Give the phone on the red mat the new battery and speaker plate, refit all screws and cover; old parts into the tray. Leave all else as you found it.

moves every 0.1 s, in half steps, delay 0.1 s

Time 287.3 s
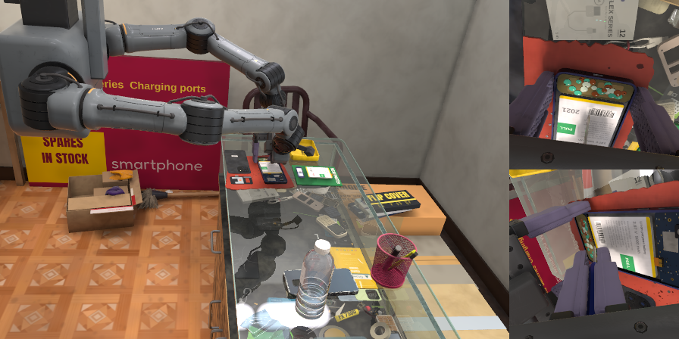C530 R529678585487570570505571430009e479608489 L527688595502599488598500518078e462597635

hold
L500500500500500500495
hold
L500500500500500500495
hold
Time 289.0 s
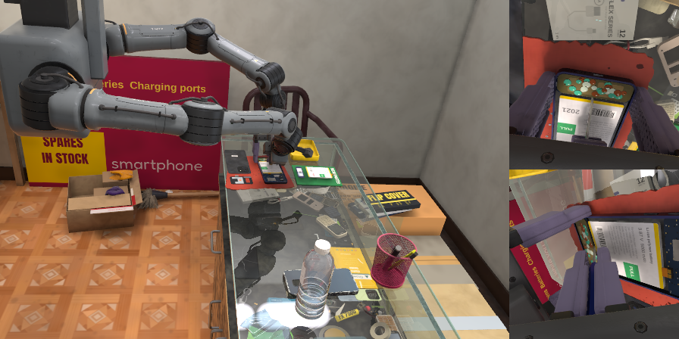C530 R529681588487570570504571430009e478610492 L527688595502599488598500518076e462597635

R494504522
hold
hold
hold
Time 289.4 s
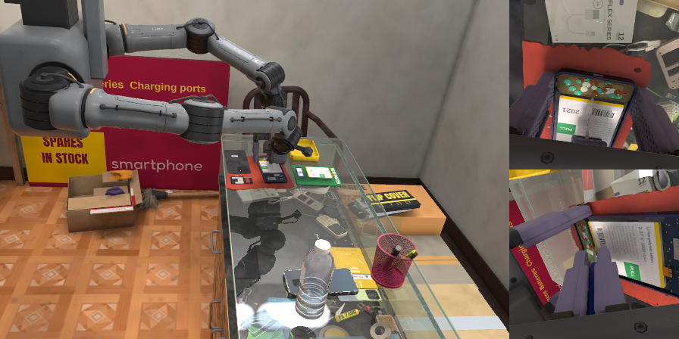C530 R529681589487571570504570429009e478610494 L527688597502599489598500519076e462597636

R494502515
R493500516
R493498516
R493496516
R493496516
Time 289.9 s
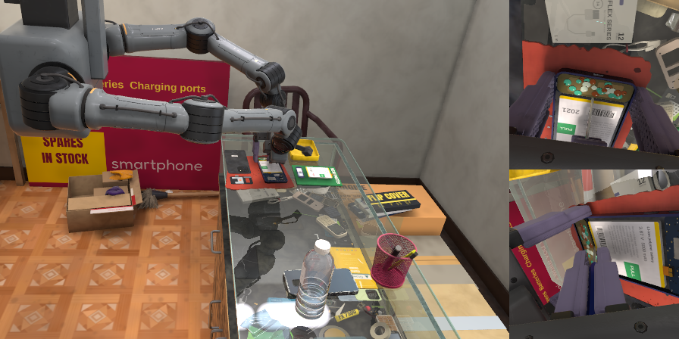C530 R529681589488571569504570429009e478610494 L527688597502599489598500519075e462597636

R494494515
hold
hold
R496496509
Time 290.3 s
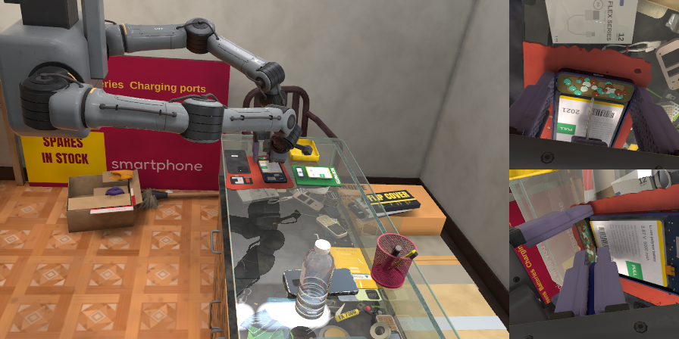C530 R529680590488571569504570429009e478609494 L527688597502599489598500519076e462597636

R497498502
R499498498
R499498494
R500498491
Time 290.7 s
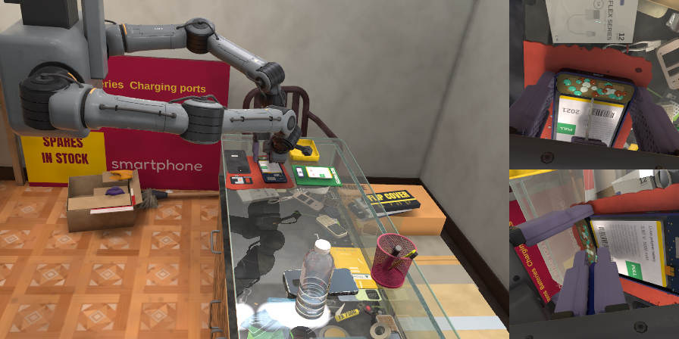C530 R529680589487571570504571429009e478610493 L527688596502599489598500519075e462597635

R503500489
R503504494
R500506500
R499506503
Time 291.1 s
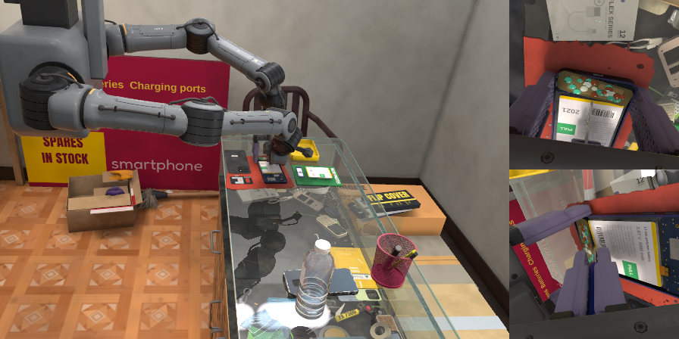C530 R529680587487570571504572430009e479610491 L527688596502599489598500518075e462597635

R498506505
R498506508
R497504506
R498502504
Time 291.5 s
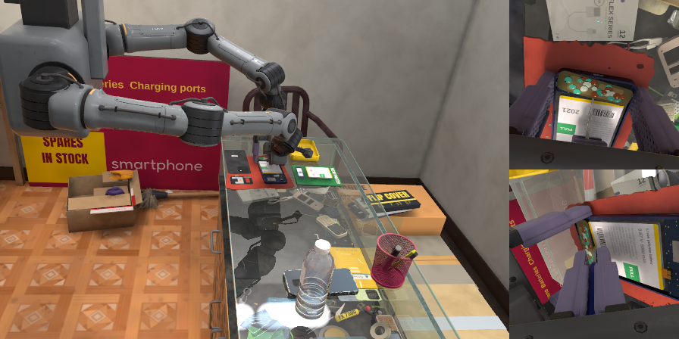C530 R529681588487569571505572430009e478610492 L527688596502599489598500518075e462597635

R497502506
R498502508
R498502505
hold
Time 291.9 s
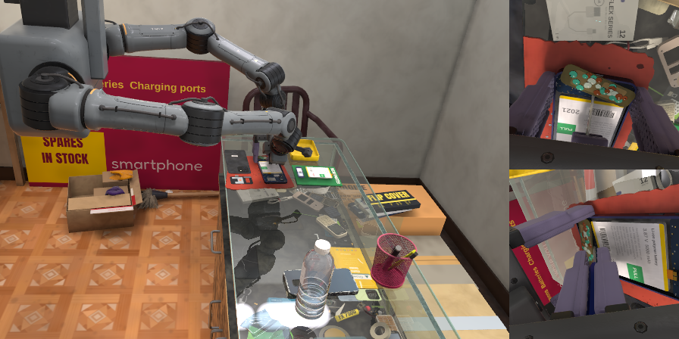C530 R529681589487569571505572430009e478610493 L527688596502599489598500518075e462597635

R498502501
hold
hold
hold
